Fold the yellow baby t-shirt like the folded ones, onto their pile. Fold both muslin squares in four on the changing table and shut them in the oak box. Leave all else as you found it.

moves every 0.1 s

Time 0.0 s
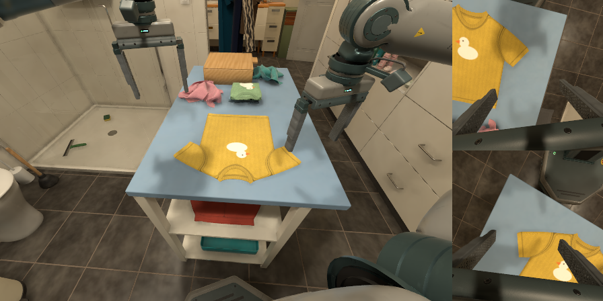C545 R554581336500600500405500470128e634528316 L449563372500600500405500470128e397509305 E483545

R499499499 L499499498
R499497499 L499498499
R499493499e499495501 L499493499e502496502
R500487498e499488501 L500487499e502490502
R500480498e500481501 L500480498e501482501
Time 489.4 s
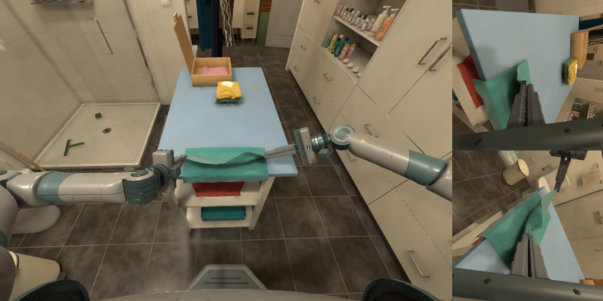C550 R536640359414550511464426557002e644589286 L454638355515558580498419559002e360597294 E500550

R500518484508494496500 L500520484509499501500
R501518486508494496500 L500520485509498501500
R500518487508493496500 L500520485509498501500e505523486
R500519487509493496500 L500520486509498501500
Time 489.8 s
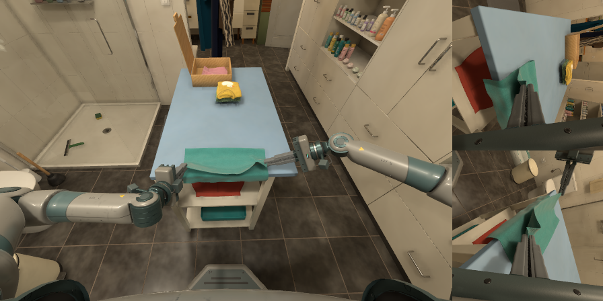C550 R536646355416553510457423547002e645590283 L455645350513549586498413550002e361606288 E500550

R500519487509493496500 L500520486509498501500
R500518487508494496500 L500520487508499501500
R500513490506496497500 L500514490506499501500
R500506495 L500507494
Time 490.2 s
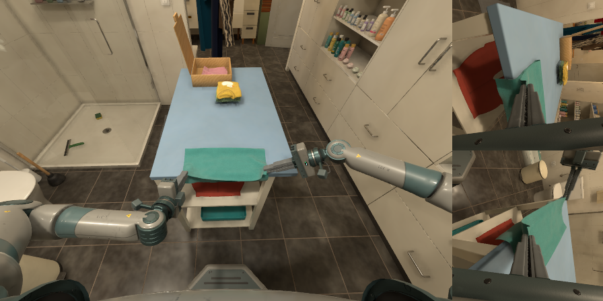C550 R536652351417555509451421537002e645592282 L455652346511542590498409542002e363613283 E500550

R500501498501499499500
hold
hold
R499491504497503501500 L499491505497501499500
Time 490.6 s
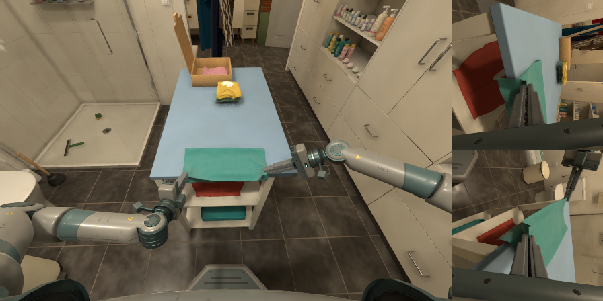C550 R536653350418556509450421535002e645592282 L455653345511540591499409541002e364614283 E500550

R499483509494505503500 L499482510494501499500
R499477513491507504500 L499475514491502499500
R499476514490508504500 L500474514490502499500
R499476514490508504500 L499474515490502499500e493469522
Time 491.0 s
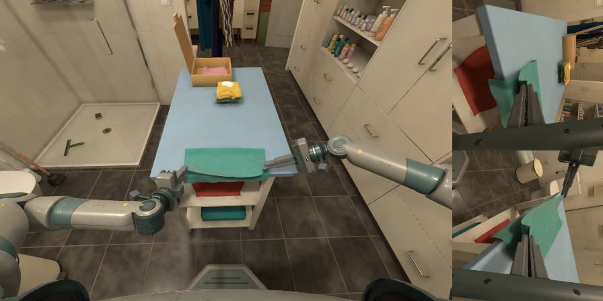C550 R536647354416554509455423545002e644591283 L455646350513548587499413548002e362607288 E500550

R498476515490508504500e499490510 L499474516490502498500
R499477517491507505500 L499475518490501499500
R499478519492506505500 L499476521490501499500
R499479521492506504500 L499478523490501499500
